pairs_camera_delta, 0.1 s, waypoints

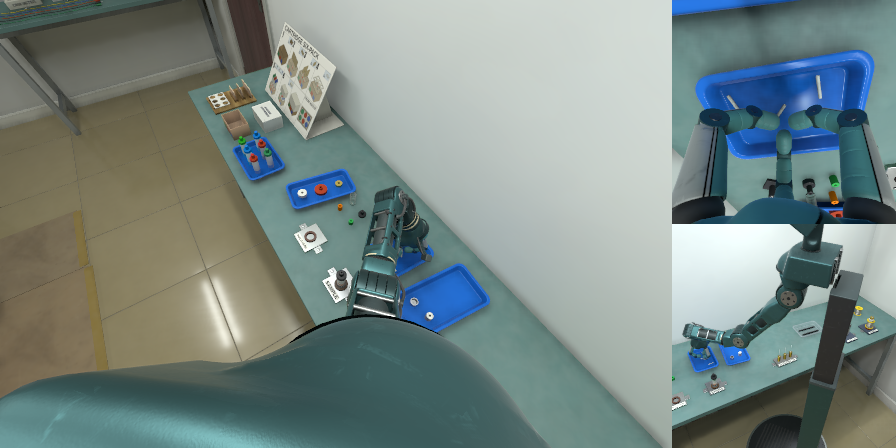R 203 82 890, 0 55 83, -99 -14 9, 13, tips 0 -15 136, 13 7 137, -13 7 136. Base. Camera 817, 0 -55 -84

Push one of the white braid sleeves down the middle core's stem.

position x=+0 y=+5 z=+9 rotation rx=+0.2 ry=-0.8 rz=-0.9 grip=-1 thumb thumb_x=+0 thumb_y=+0 thumb_z=+0 index index_x=+0 index_y=+0 index_z=+0 middle middle_x=+0 middle_y=+0 middle_z=+0 | base forward=+0 left=+0 turn_left=+0.0
